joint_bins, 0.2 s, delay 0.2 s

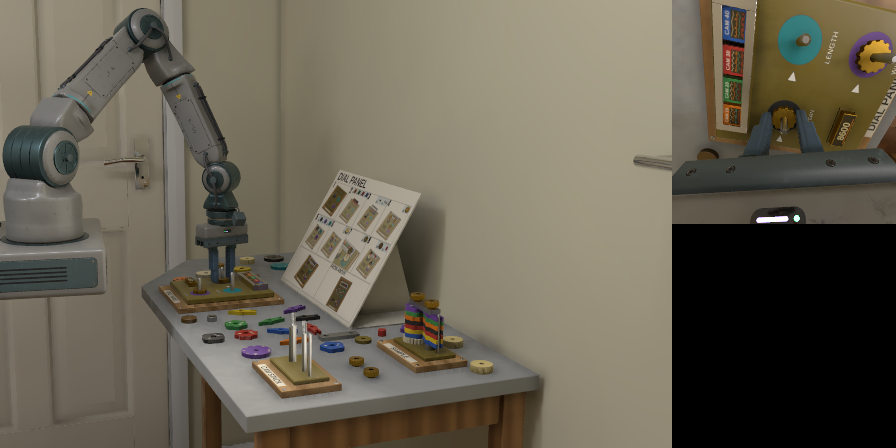R joints -50 47 -32 124 61 26 37, 431 155 40, 0 0 -100, -93 -37 0, 28. Torso joints 563. Base. Camera 123 -1797 513, 28 94 -18, 96 -28 1

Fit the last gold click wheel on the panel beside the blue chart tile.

125 126 125 128 125 130 131 91 128 128 128 128
